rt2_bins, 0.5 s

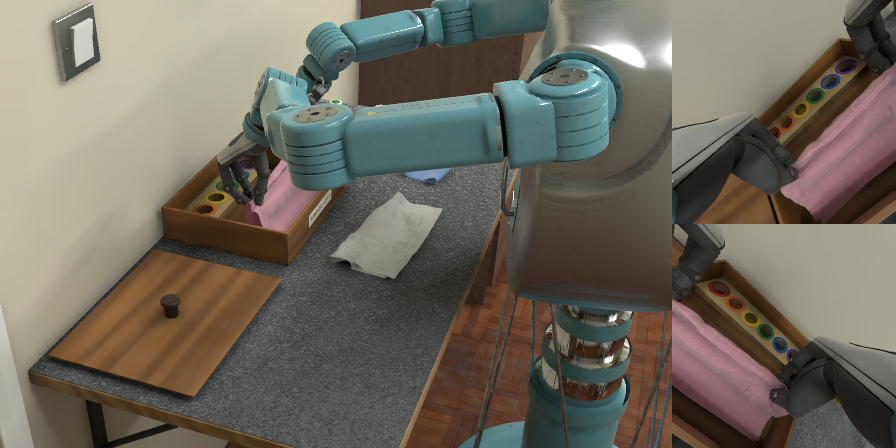R 584 -99 84, -18 0 -98, 98 -1 -18, 0, tips 16 35 122, 20 49 123, 4 43 124. L 585 84 84, -18 0 -98, -98 0 18, 0, tips 14 -33 123, 19 -45 124, 4 -43 123. Base. Camera -9 1256 845, 30 -80 -53, -93 -36 1

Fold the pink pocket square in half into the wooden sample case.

0 146 128 110 129 145 128 255 128 128 128 128 128 128 128 128 128 146 128 110 128 144 128 255 128 128 128 128 128 128 128 128 128 128 128 128
